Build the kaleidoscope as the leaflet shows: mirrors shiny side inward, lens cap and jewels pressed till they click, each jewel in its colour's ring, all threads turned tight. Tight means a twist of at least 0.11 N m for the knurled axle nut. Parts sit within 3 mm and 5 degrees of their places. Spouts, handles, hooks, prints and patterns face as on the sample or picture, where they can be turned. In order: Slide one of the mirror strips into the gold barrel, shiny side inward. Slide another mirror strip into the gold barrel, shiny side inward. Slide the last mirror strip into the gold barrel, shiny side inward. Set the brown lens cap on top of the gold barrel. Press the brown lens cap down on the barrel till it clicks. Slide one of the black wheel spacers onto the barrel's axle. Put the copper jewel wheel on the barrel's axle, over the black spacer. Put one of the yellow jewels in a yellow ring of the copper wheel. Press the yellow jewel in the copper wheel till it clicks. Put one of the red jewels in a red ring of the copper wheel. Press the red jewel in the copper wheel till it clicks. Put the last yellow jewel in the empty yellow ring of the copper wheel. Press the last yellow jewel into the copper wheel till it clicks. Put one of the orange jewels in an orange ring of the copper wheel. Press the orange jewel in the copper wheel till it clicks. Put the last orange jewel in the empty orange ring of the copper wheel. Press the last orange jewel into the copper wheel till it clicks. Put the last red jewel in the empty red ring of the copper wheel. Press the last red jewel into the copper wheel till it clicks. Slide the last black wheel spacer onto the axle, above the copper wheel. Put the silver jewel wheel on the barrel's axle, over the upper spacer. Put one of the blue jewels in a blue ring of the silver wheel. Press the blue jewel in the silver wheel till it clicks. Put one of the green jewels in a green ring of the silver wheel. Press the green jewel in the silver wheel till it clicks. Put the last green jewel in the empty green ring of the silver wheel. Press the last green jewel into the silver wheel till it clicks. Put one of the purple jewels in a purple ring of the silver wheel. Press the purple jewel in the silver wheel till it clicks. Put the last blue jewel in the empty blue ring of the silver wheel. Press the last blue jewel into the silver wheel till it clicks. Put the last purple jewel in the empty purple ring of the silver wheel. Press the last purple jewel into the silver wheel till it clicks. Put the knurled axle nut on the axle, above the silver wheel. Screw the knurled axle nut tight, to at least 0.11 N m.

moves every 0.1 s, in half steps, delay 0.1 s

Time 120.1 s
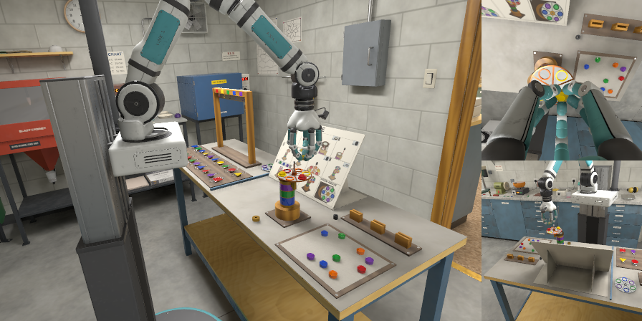C519 R549577476500600500466500406017t500484646i516495646m510514646r490513646l485495646e472448469

R503512501
R508528506500498500500
R511546507
R509556508500498500500t500506497i491503495m494492496r505493496l510502495
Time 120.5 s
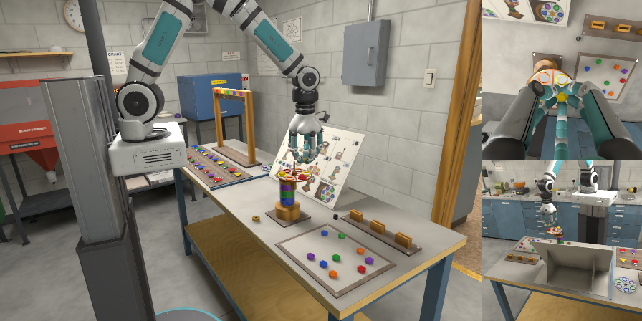C519 R551581477500600500467500406017t500484646i516495646m510514646r490513646l485495646e475450469

R503548503t500502499i497501499m498497499r502497499l503501499
R500530500t500499500i501500500m500501500r500501500l499500500
R497512499
Rm500500499r500501499
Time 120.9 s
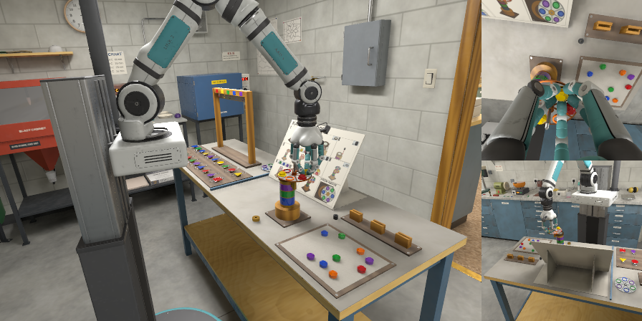C519 R552591478500600500468500405020t500482647i517494647m511515647r490515647l483495647e481454470

Rt500499499i501500499m501500499r499501499l499500499
Rt500498500i502499500m501502500r498502500l498499500
Rt500497500i502499500m501502500l497499500
Rt500498500r499501500l498499500
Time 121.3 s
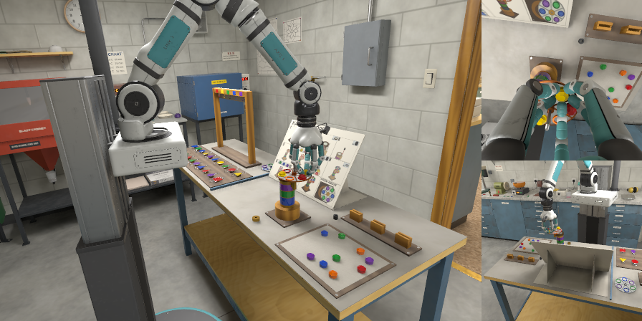C519 R552591478500600500468500405023t500481646i519494647m511516647r489516646l482495647e481454470

R497490499
R497482499t500502500i498501500m499498500r501499500l502500500
R499480498t500505500i495502500m497496500r503496500l505501500
R499482496m497496500r505493501
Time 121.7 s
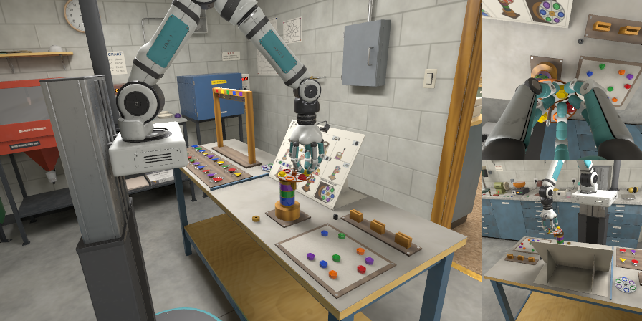C519 R552588478500600500468500405024t500481646i519494647m511516647r488516646l481494647e480453470

R499488496t500505500i495502500m497495500r502496500l505502500
R497494499t500505500i495502500m497495500r503496500l505502500
Rt500503498i494502497m497495497r503495497l505502497
R497502499t500512493i482506489m489485489r511484489l518505489
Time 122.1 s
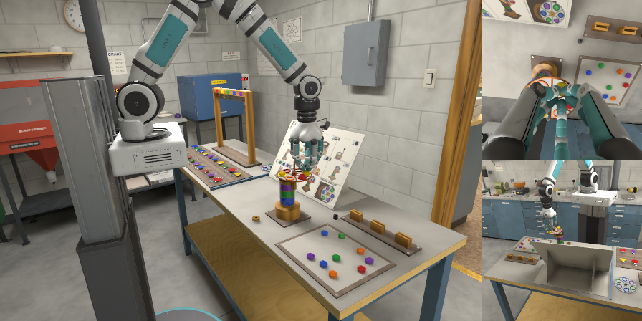C519 R552587478500600500468500405011t500487646i513496647m508511647r492511647l487496647e479453470

R499506498t500501500i497501499m498498499r501498499l502501499
R499510498t500502500i496501499m498497499r502498499l504501499
R497514499t500501500i498501499r501499499l502501499
R497516499i496501498
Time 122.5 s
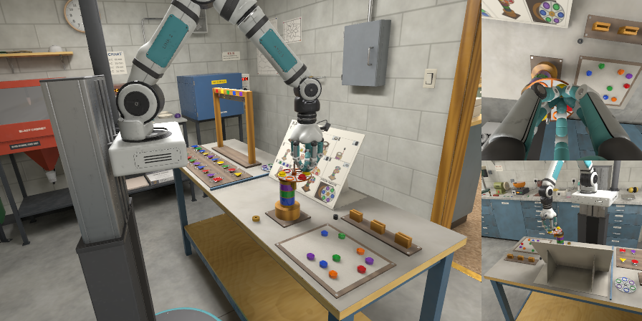C519 R552588478500600500468500405007t500488646i510497646m507509646r493509646l489496646e480453470

R497518499t500499500i499500500m500499500r500501500l499500500
R497524499t500502499i496501498m498497498r502497499l503501499
R497530499
R497536499
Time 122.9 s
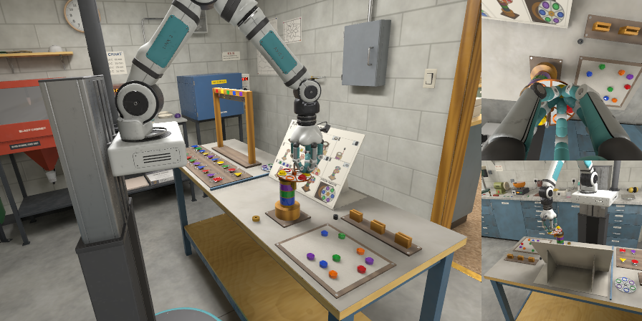C519 R552589478500600500468500405007t500488646i511496646m507509646r493509645l489496645e481454470

Rt500505498i492503496m495494496r504495497l507503497
R497536499
Rt500504498
hold
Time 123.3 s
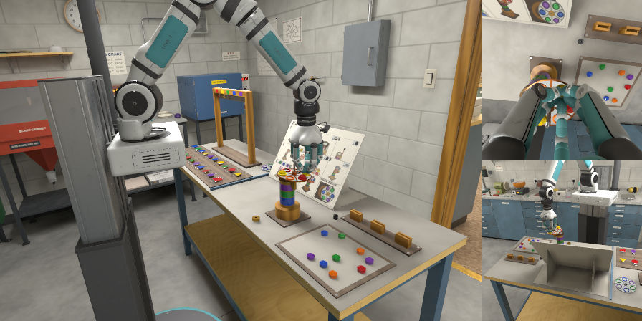C519 R552590478501600500468500405007t500489646i511496647m507509646r494509645l489496645e482454470

hold
R497520499
R497502499
R499470498501496502500
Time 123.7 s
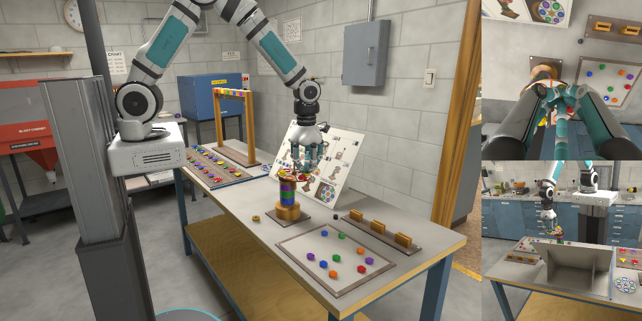C519 R552589478500600500468500405006t500489646i511496647m507509646r494509645l489496646e481454470

R500438494500494500500m496495497l506502497
R507434481499490498500t500499499i499501498m499499499r500499499l501500499
R512456465500484500500t500491501i508498500m505507501r495507501l492498501
R528496443500482500500t500486501i514496500m509512501r491512501l486496501
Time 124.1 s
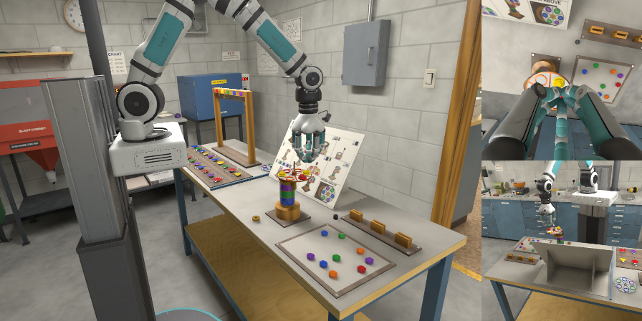C519 R553579476500600500473500404007t500488646i511496646m507509646r493509645l489496646e476450469

R540528427500482500500i513496501m508511501l487496501
R543544419500482500500t500493500
R545550416500482500500
R543554417500482500500t500499500
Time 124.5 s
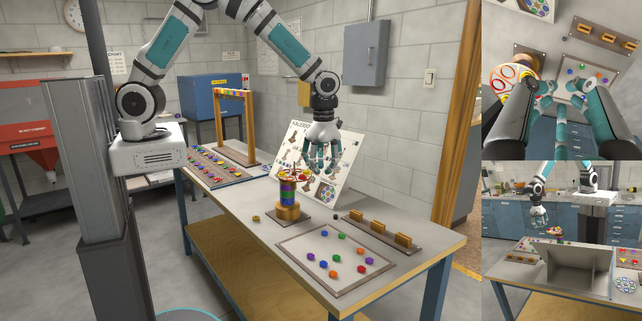C519 R562585460500600500487500401034t500475646i524492647m515520647r485520646l476492646e483455464

R542558420499482498500
R541562424499482498500
R540564427499480498500
R538568429499480498500
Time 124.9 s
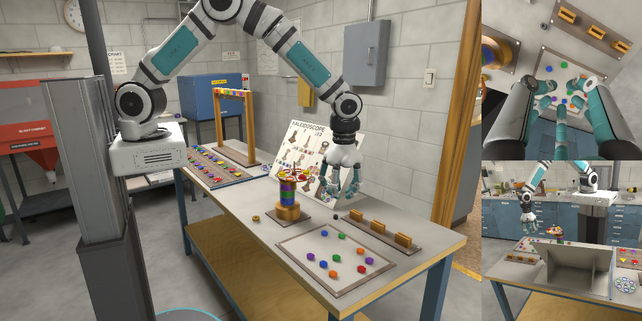C519 R571598443499600500501500400035t500474646i525492647m515521647r485521646l475492647e494466455

R535570432499482498500
R529568440499484498500
R525560452499486498500
R514546472
